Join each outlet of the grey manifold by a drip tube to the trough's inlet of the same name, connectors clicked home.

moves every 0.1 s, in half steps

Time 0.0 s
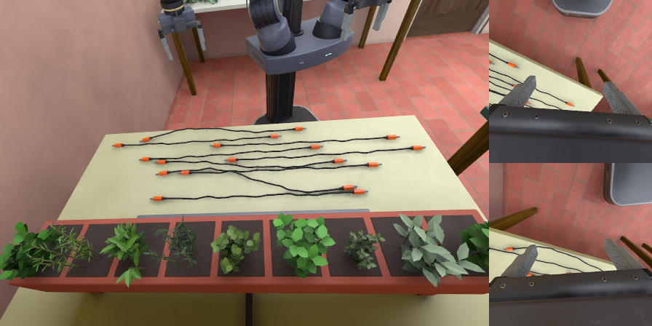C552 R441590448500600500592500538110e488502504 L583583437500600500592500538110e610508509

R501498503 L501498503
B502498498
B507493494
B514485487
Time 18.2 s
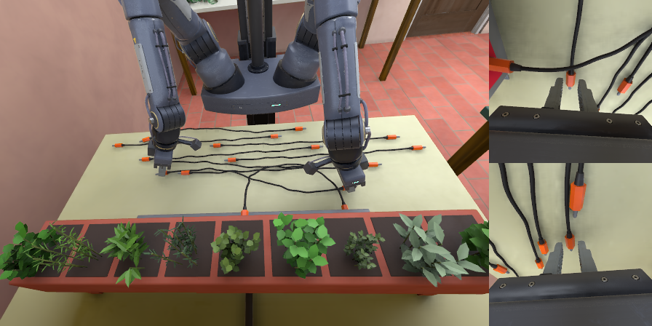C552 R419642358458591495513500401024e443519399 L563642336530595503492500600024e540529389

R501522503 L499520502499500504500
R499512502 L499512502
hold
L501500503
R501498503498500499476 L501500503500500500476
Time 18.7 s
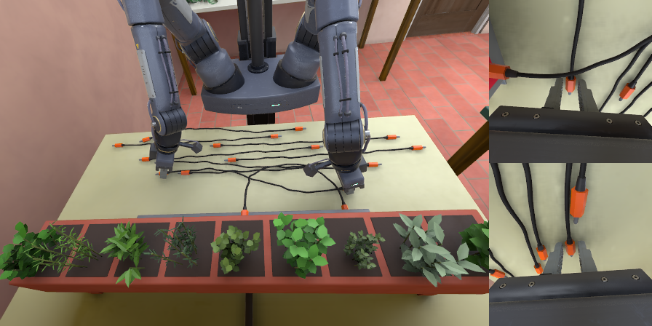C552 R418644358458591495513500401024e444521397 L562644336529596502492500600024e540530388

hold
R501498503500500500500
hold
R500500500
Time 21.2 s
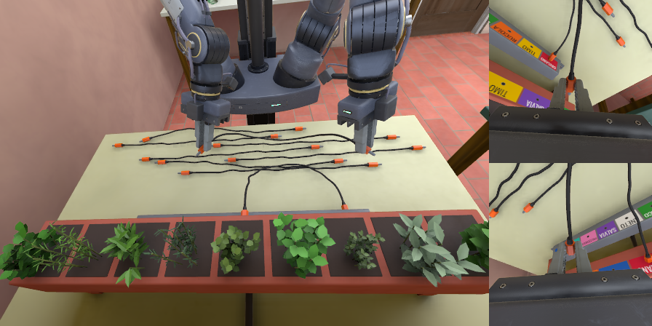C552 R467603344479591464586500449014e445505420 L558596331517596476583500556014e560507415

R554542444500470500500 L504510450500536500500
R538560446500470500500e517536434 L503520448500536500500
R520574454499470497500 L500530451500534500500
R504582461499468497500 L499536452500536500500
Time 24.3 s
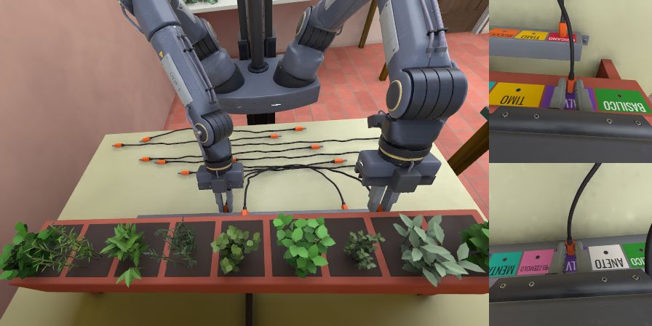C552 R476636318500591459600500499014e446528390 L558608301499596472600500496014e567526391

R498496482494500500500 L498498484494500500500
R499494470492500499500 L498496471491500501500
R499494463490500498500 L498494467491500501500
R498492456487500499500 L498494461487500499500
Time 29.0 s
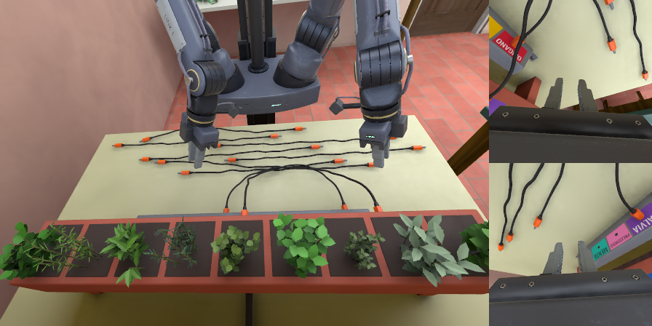C552 R454617346467591476557499418024e449509411 L575614336529593478559500581024e556509410

R459524534501536503500 L530536555499462497500
R460526532499536502500 L529536552500462496500
R461530530500536500500 L528538549498462495500
R461532528500536500500 L527542547499464497500
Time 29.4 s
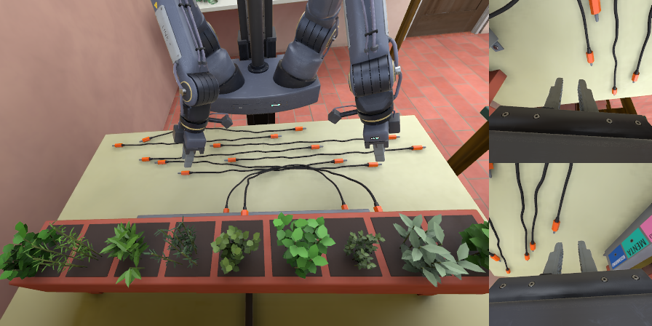C552 R445624352461591487532500405024e451511409 L581622347537592487534500594024e550511408

R464538527500536500500 L528548545499462497500
R468542526500536500500 L525550542500462496500
R475544520499536502500e506526464 L516546532500462496500
R482538512499534502500e506528464 L510540519500466496500
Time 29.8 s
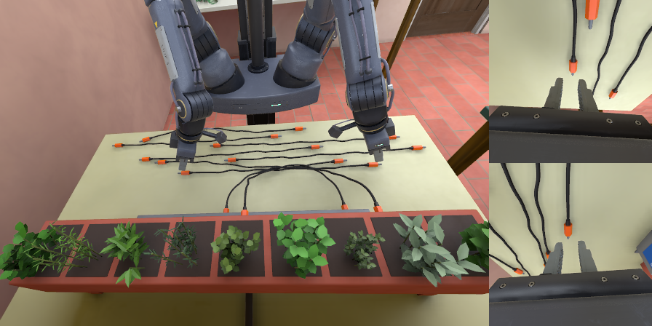C552 R439632357458591497508500400024e452515403 L585632354541591496509500600024e544516401

R491522507500520500500e506518479 L505522508499480497500
L502506505
hold
hold
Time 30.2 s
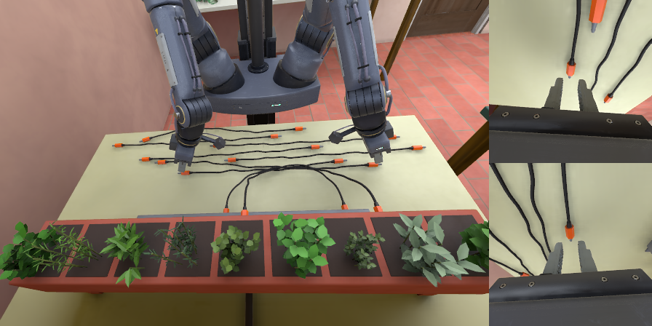C552 R438635357458591500499500400024e453517400 L586635355543590500499500600024e542519398

R502512501 L499512502
R502524501 L499524502
R499528502 L502528501502502501500
R499526502 L502528501
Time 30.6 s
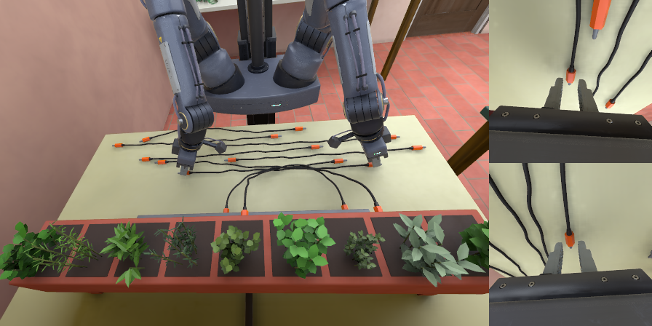C552 R438640357458591500499500400024e455519398 L586640355542591500500500600024e541522395

R501524503 L499526502
R499522502 L499522502
R499514502 L499512502
hold
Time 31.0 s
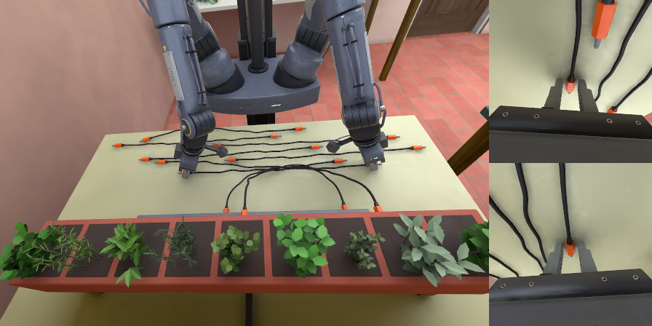C552 R438644357458591500499500400024e456522395 L586644355542591500501500600024e540525392

hold
R499498502500500500476 L501498503500500500476
hold
hold
hold
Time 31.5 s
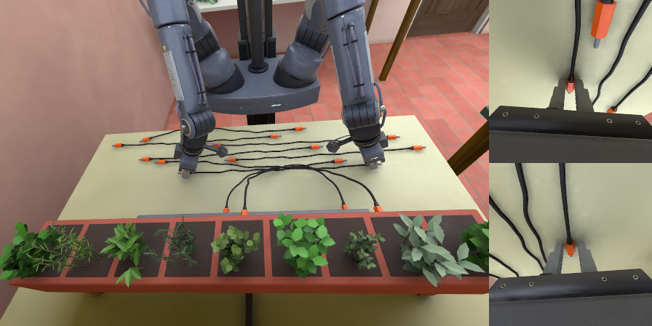C552 R438644357458591500499500400020e456522395 L586644355542591500501499600014e540525392

hold
hold
hold
hold
R502478505500496500500 L497478503500504500500
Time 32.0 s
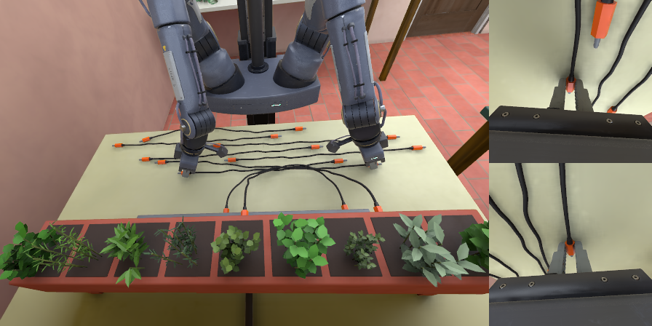C552 R438644357458591500500500400014e456522395 L586644355542591500501499600014e540525392

R505454508500490500500 L495454507500510500500e515462534
R506430511498484499500 L493430512497516501500e520446555
R509414510500478500500 L491414512500522500500e521438573
R508406512500476500500 L485406511500526500500e524440582
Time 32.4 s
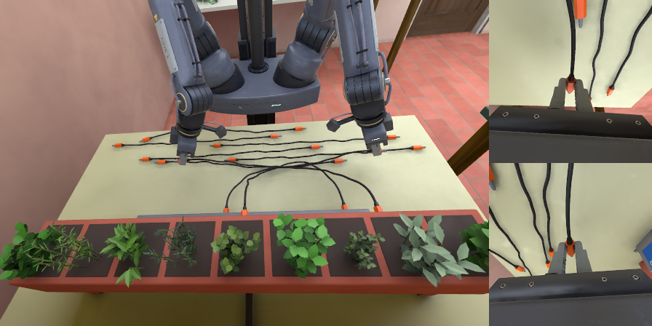C552 R440628359458591494514500401014e452513406 L584628357542591494515500599014e544514404

R506406511500476500500 L477406508500526500500e527444585
R504408506500474500500 L462406505500524500500
R499418502500474500500 L447414499501524498500
R495436496500476500500 L431432490501526498500
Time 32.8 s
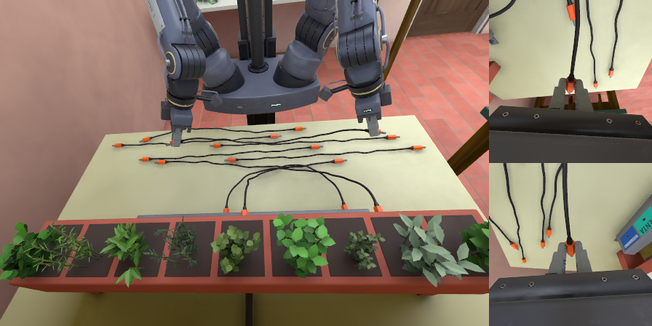C552 R440609360461591486533499405014e443504422 L575608357540591486534500594014e549503422

R491452490499476502500 L416446485500526500500
R487470484499474502500 L407464479500526500500
R486484482500474500500 L404478476500526500500
R486492482500476500500 L402486475500524500500
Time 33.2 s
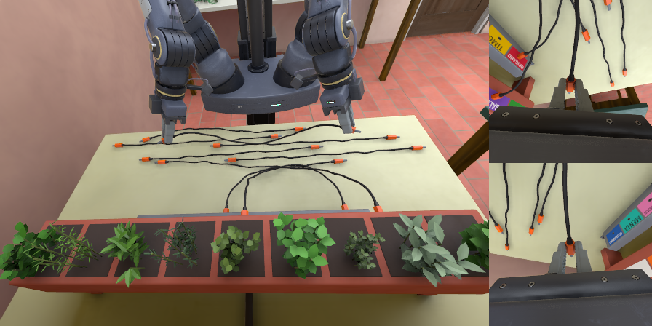C552 R437603356464591479550500414014e438503428 L554601352537591478552500586014e546502427

R484496481500476500500 L401488474500524500500
R483496483500474500500 L401488473499526502500
R485494483500474500500 L402490475499526502500
R486494482500476500500 L401490474499526502500
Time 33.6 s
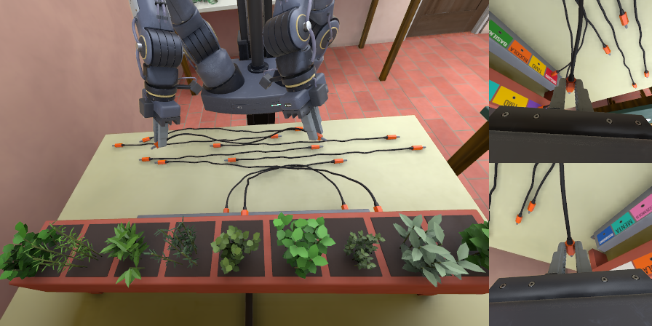C552 R434602352468591472566500425014e435503429 L532599346531591472567500574014e539504425

R484496481500476500500 L401488474500526500500
R486496482500474500500 L403488473500526500500
R486494482498474499500 L403488473499526502500
R486494482498476499500 L402488475499526502500
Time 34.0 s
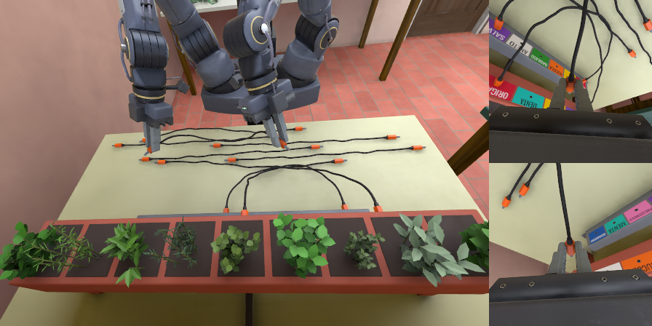C552 R431602348474591467578500437014e432504430 L513597340526591467579500561014e531507421

R486494482500476500500 L402490475500526500500
R486496482500474500500 L403490473500526500500
R486500480500474500500 L406490472499524502500
R487508478500476500500 L407494468499524502500
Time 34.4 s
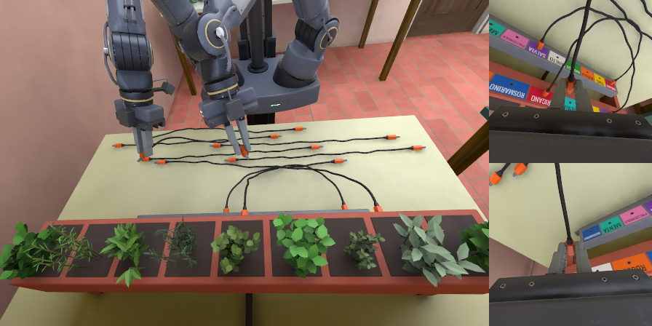C552 R427602342482591463589500455014e429505430 L489595333518591462590500543014e522513416

R493520474500476500500 L409502463499526502500
R498542465500474500500 L417514453500526500500
R503564458500474500500 L430526447500526500500
R510580457500476500500 L454536446499526502500
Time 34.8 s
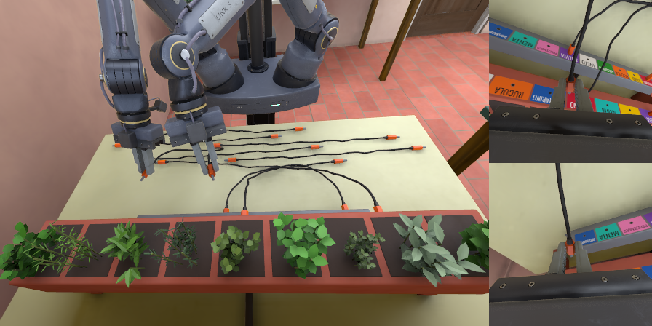C552 R426613334489591460596500473014e427509420 L472599322511591460597499525014e513524406

R515586461497476501500 L475538448499526502500
R516584465497474501500 L488536453499526502500
R512574470500474500500 L492530458499524502500
R509560478500478500500 L496522466497522501500
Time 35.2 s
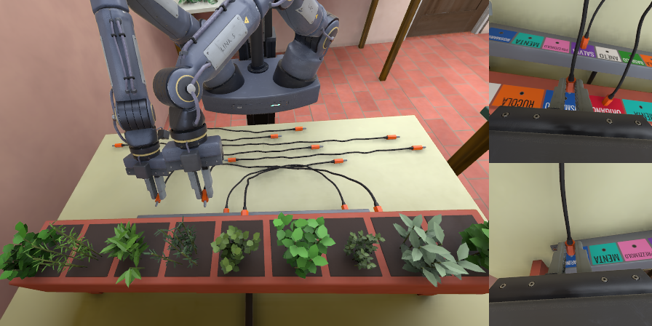C552 R429631326497591459600500492014e425519405 L468607312502591459600500506014e513533397

R505542487498482499500 L499512476497520501500
R504522495 L502504488500512500500
hold
R502498501500500500500 L501498503
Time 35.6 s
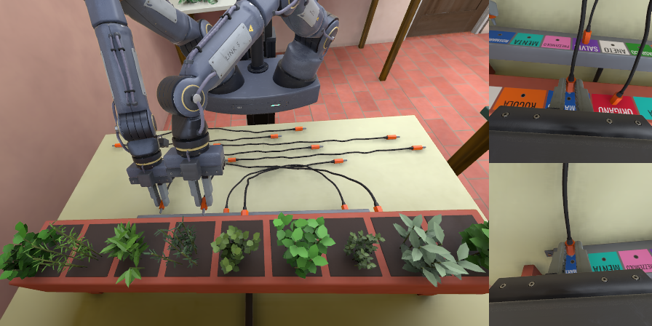C552 R429636325500591458600500498014e422524401 L468608309499591458600500498014e515535394

hold
hold
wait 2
L504498501
R503496503 L506498502
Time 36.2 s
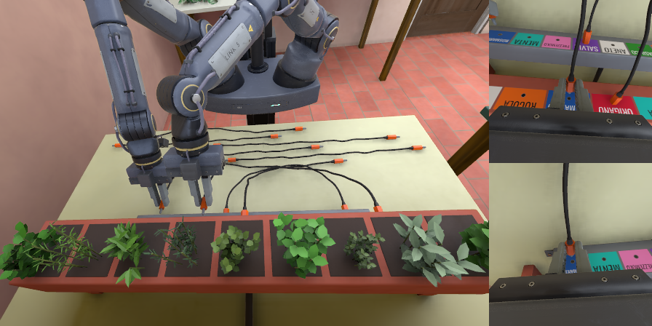C552 R429636325500591458600499498014e422524401 L468608309499591458600500499014e515535394

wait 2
R502498501
hold
R501498496 L501498496
R503498486502498501500 L501498487
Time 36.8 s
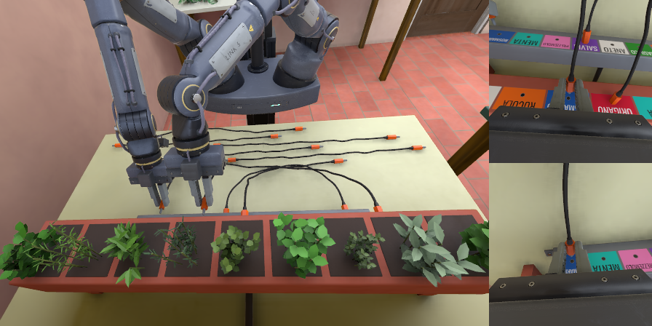C552 R429636324500591458600499498014e422524401 L468608309500591458600500499014e515535394

R502498479 L501498481
R502498479 L503498480
R501498481 L503498482
R502498484 L502498484
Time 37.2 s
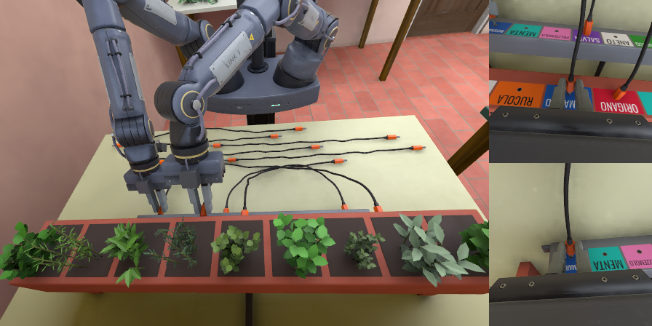C552 R429636319500591459600500499014e421526399 L469608304500591458600500499014e514540391

R501498487 L502498488
R503498493497500501500 L502498494
hold
hold
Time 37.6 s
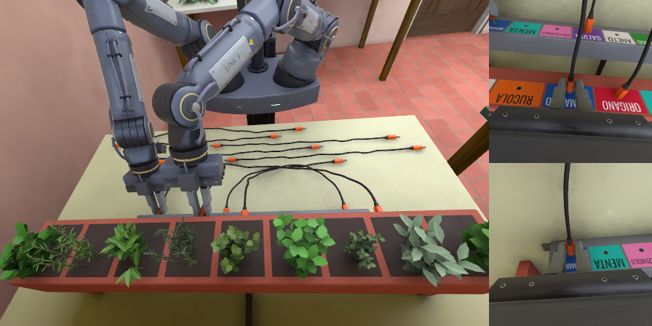C552 R429636319499591459600500499014e422527398 L468608303500591459600500499014e514542390

R503496480494498500500 L505496482496500500500
R504494467492498499500 L508496469491500501500
R507492460489498500500 L509494461489500500500
R507490453487500499500 L511494455489498500500
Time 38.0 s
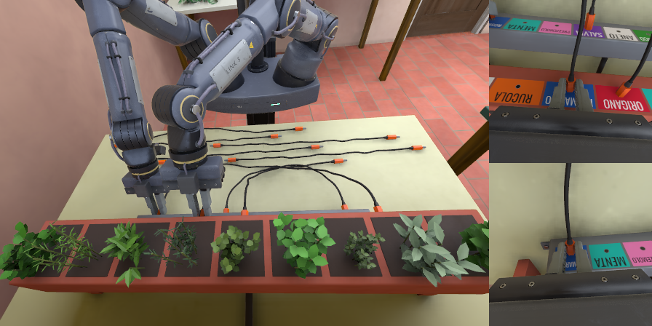C552 R429636317500591459600500500014e421529397 L468608302499591458600500498014e513545389

R507490455 L510494457
R505490459487498499500
R506490464
hold
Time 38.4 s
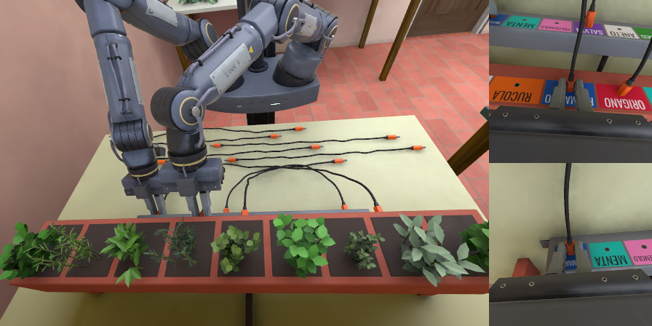C552 R429636316499591458600500499014e421529396 L468608300500591458600500498014e513547388

R507490466 L510494468
R505494487494500500500 L504496489496500500500
R502498507503500499500 L501496509502500501500
R502498511 L501496513502500501500
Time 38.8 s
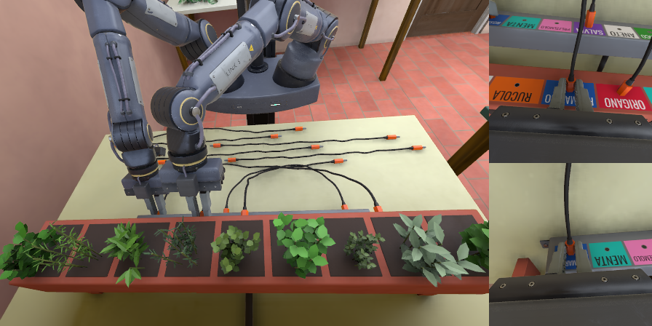C552 R429636316500591459600500499014e421528397 L468608300499591459600500498014e514545388

L502496511
hold
hold
R505498504502500501510 L504498506502500501510
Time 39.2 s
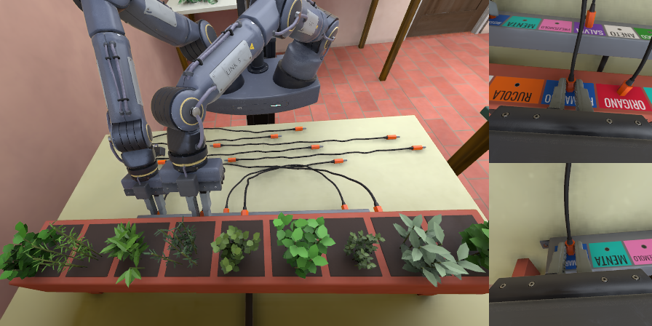C552 R429636316500591459600500499014e421528397 L468608300499591459600500498014e514543389

R504498501 L503498503
R504498501 L503498503
hold
hold
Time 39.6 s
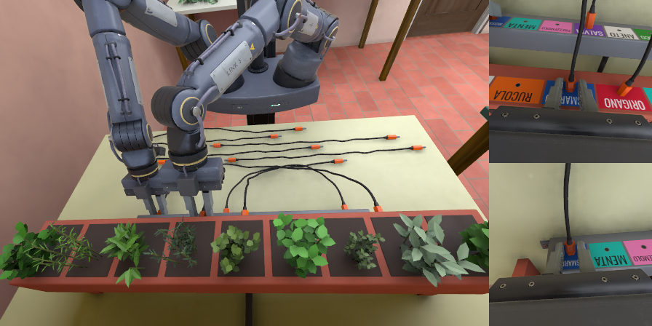C552 R429636316499591459600500499021e422528397 L468608301499591459600500498024e514544389

hold
hold
hold
R502476516500502500500e494488515 L501488513500496500500
R501452530500508500500 L501478524500490500500
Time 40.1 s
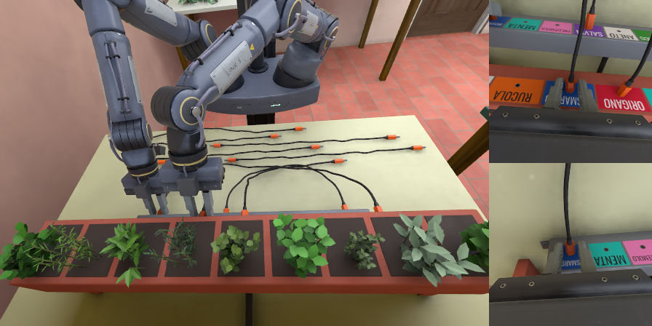C552 R429634317499592460600500499024e421527398 L468608302499592460600500499024e514544389

R501430541498518499500 L506468530498480499500
R502418546500528500500 L513466533498472499500
R499414553500532500500 L528470543500466500500
R497422559500534500500 L549476551500464500500
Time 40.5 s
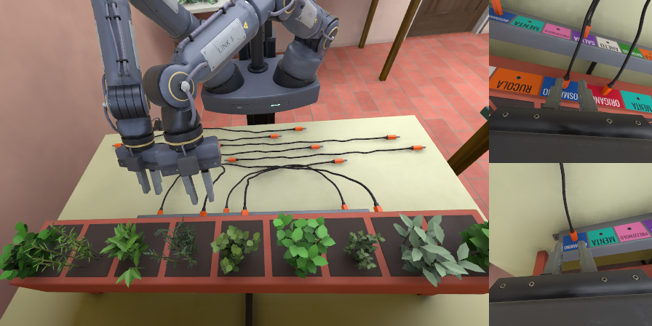C552 R429618327492591460598500481024e426514411 L471601309507591460598500518024e513536395

R493442562500534500500 L570490557500464500500
R491468557499534502500 L586504561500466500500
R489494545499534502500 L590516556500466500500
R489508541502532501500 L592524551500466500500
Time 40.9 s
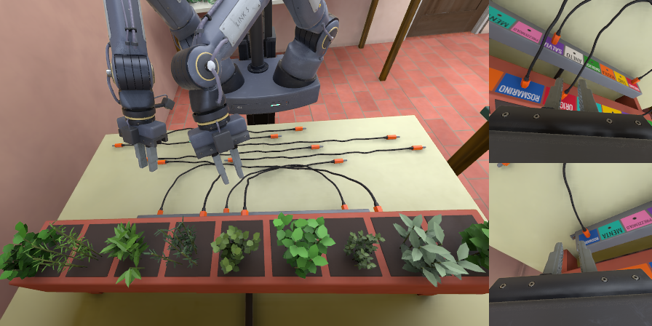C552 R427610338483591462591500459024e430507421 L485601320516591462591500541024e518522405

R487514538500532500500 L593528549501466498500
R488516536500532500500 L592526551501466498500
R490516537500532500500 L592526551500466500500
R489516539499534502500 L592526551500464500500
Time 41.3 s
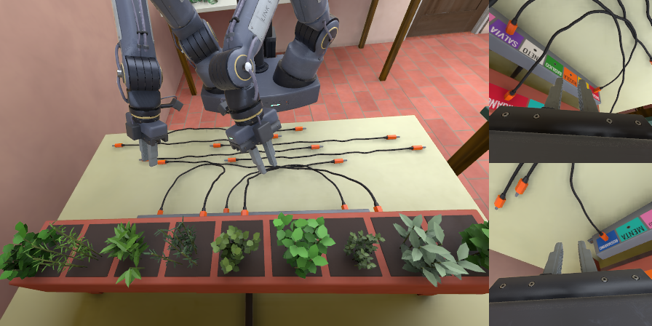C552 R423614347474591469576500435024e434506422 L508608332527591469576500565024e522515411

R489516539499534502500 L592526551500464500500
R487518538500534500500 L594528551501466498500
R488516536500532500500e507502492 L593528549501466498500
R487516538500532500500 L591528548500466500500
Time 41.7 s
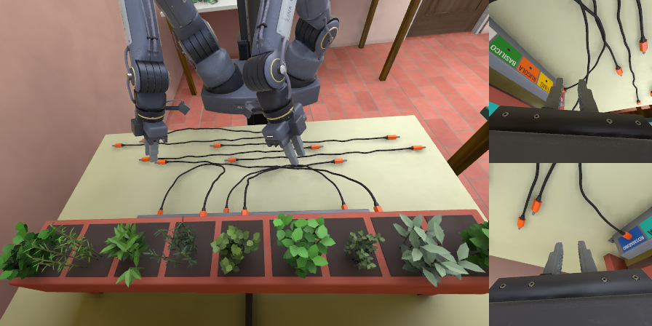C552 R421617354467591475560500420024e437506421 L525614341534591476559500581024e526512415

R487518538500534500500 L592528551500464500500
R489520539499534502500 L592530551500464500500
R487524538499532502500 L587534547500466500500
R487530538500532500500 L587540547501466498500
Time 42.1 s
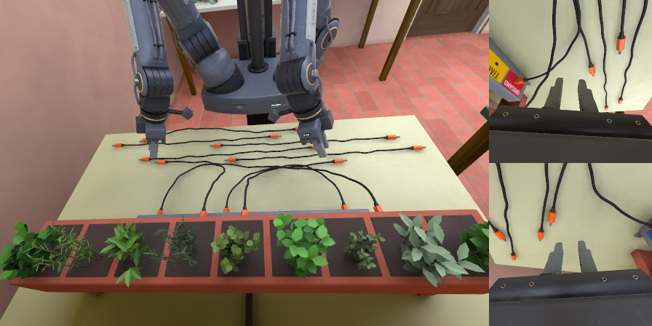C552 R418622362461591484538500408024e440506418 L545621352539591485535500594024e529511414

R489538534500532500500 L574544541501466498500
R490544532500532500500 L562548535500466500500e504522463
R492544525500532500500 L541546522500466500500e499528459
R495538518500532500500 L524540516500468500500e491530462
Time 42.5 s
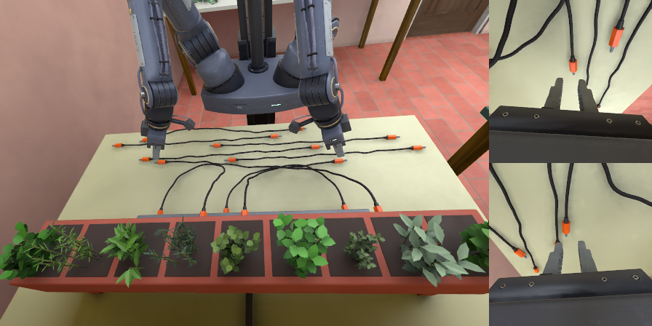C552 R415631369458591494514500401024e445510410 L560631360542591496509500600024e529515407

R498522510500520500500 L510522508501480498500e492520477
L503506503
hold
hold
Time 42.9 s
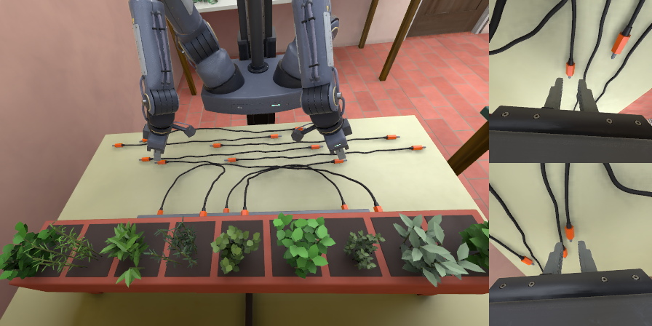C552 R415635370458591499502500400024e446512407 L562635361543590502497500600024e528518404

hold
hold
L500498500
R500500500
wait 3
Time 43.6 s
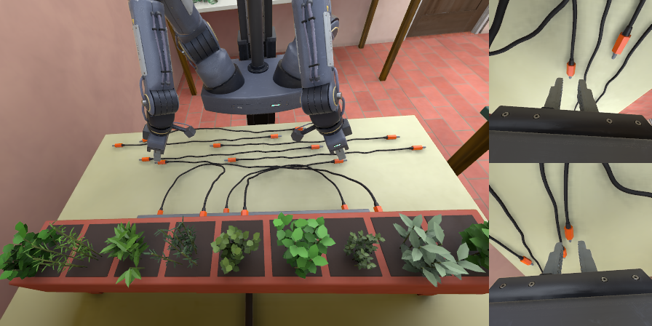C552 R415635370458591499502500400024e446513407 L562635361542591502497500600024e528518404

R499510504500500494500 L500512500499498502500
R499522504499500485500 L500524500
R499528502501500481500 L500530500498496499500
R499526502500500483500 L501528503
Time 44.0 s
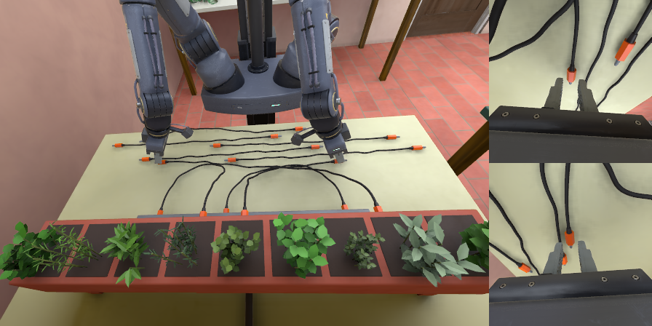C552 R414639370465593499502500400024e440514405 L562639360542591502496500600024e526521401

R499524502500500489500 L501526503500498500500
R501520503 L501522503
R503512503 L501512503
R501504503 L501504503
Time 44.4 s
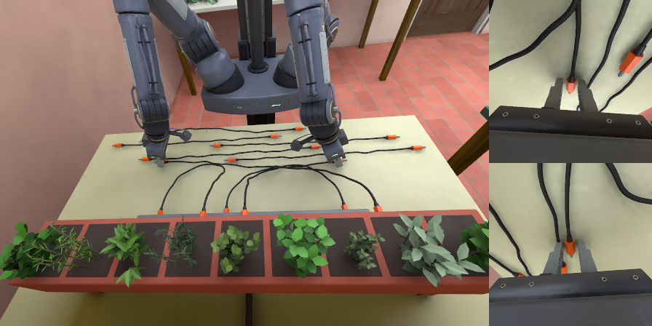C552 R414644370471596500502500400024e438516403 L562644360542591502495500600024e525524399

hold
R501500503500500500476 L501498503500500500476
hold
hold
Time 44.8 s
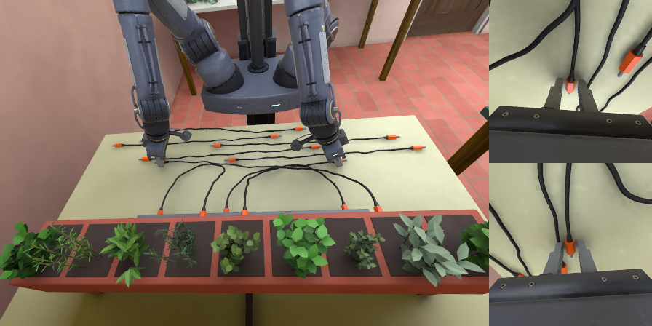C552 R414644370471596500502501400017e438516403 L562644361542591502495500600023e525524399

hold
L500500500
hold
hold
hold
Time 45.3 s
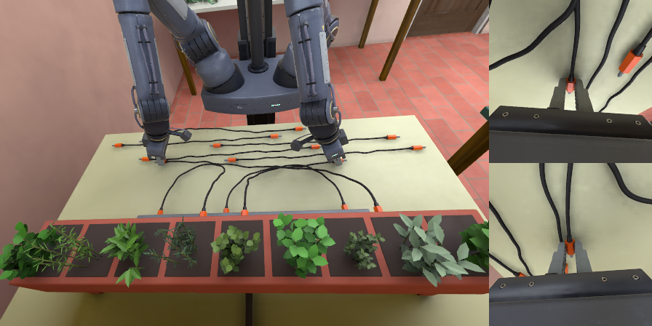C552 R414644371471596500502501400014e438516403 L562644361542591502495500600014e525524399

R504480500498494499500 L497478503500506500500
R510456502498488499500 L492454503500512500500
R517432506500482500500 L486432508499520502500
R521418508500478500500 L482418508500526500500
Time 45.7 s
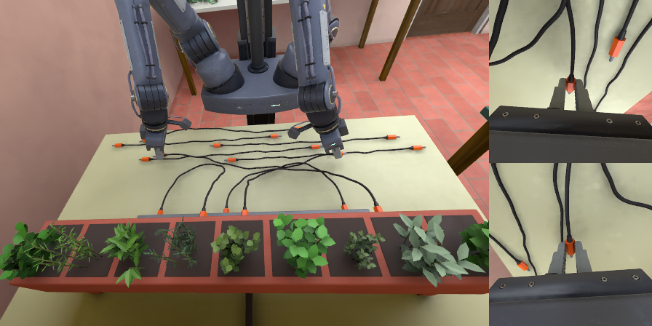C552 R417633371471596496513500401014e436511411 L559633361542591497506500600014e527517406

R519408505500474500500 L478410507500526500500
R518406503500472500500 L468408505500528500500
R515412495500474500500 L459414501500528500500
R508418486500476500500 L446422496500526500500
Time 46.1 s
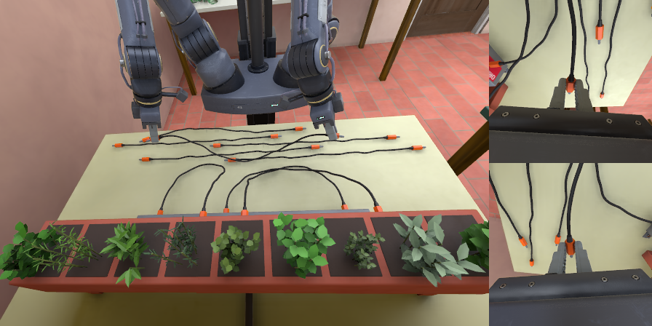C552 R420616371473596491531500405014e431504431 L553616362540591489525500597014e533506422

R500430478502474501500 L431434490500526500500
R494444472501474503500 L420450486501528498500
R488460465500474500500 L410466482500528500500
R483472461500474500500 L407480479500528500500
